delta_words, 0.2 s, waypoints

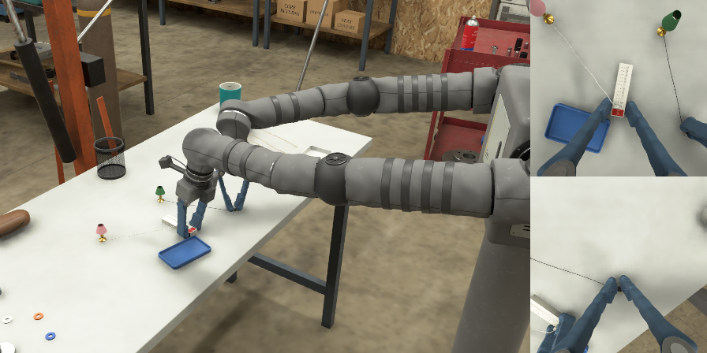R -54 816 1247, 0 100 0, 95 0 32, 6. L -159 812 1133, -18 97 13, 59 0 81, 29. Camera 829, 2 50 86, 100 -3 0

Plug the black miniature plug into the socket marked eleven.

R right 1 down 2 tipaway 0 close 2 L down 1 tipaway 0 close 1
